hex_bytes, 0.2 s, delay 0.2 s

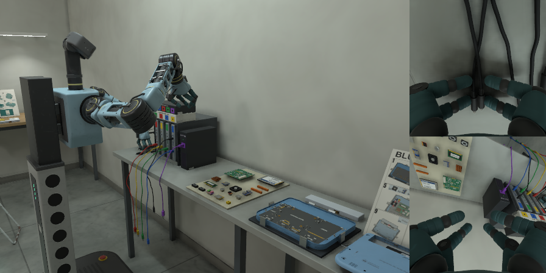R -77 202 1381, 28 85 45, -85 -1 53, 36, tips 19 -26 111, 19 26 111, -19 18 131, -19 -19 131. L -390 573 1963, 0 100 1, 53 1 -85, 16, tips 19 17 107, 19 -15 106, -19 -17 107, -19 17 107. Base. Camera 1324, 0 24 97, 100 1 0

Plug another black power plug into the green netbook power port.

800800800800800800AC58008008008008008008008008008008008008087F977B7FB7F17F2CA78008008008008008008007EF807800810807800800800
